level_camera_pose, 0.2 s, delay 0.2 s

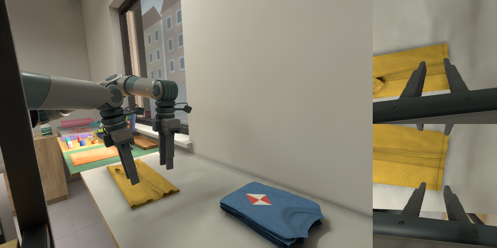R -187 257 572, 14 99 9, 53 0 -85, 42. L -88 252 658, -6 100 -3, 53 0 -85, 42. Base. Camera 353, -1 17 99, 100 6 0
R453564393514599509553500415042 L478563415494600497553500415042 B500500500

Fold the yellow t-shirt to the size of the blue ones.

R453575393514599509553500415039 L480574412494600497553500415042
